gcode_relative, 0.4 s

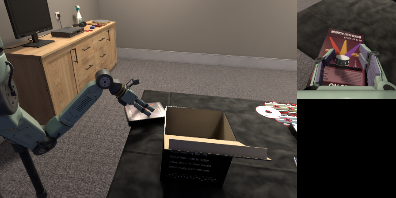R 570 403 52, 68 29 -67, 50 -85 14, 70. Camera 669 -347 531, -10 86 -49, 99 14 3

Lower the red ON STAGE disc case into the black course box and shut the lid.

G91 G1 X-16.7 Y25.7 Z0.0 A-0.1 B0.1 C15.9 S68.9
